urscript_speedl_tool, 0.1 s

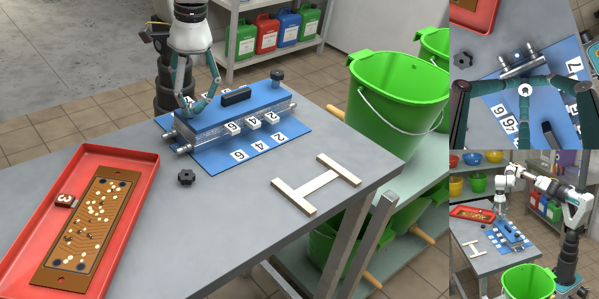R -44 494 731, 0 100 0, 32 0 95, 13, tips 0 -11 199, 11 7 199, -13 8 199. Base. Camera 587, 4 63 77, 100 -7 0

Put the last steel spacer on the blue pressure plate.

speedl(in_tool([-0.009, 0.000, 0.015, 0.00, 0.00, 0.00]), a=5)
rq_move(255)
set_thumb([0.010, -0.050, 0.020])
set_index([0.068, 0.040, 0.032])
set_middle([-0.081, 0.050, 0.040])
set_base([0.000, 0.000, 0.00])
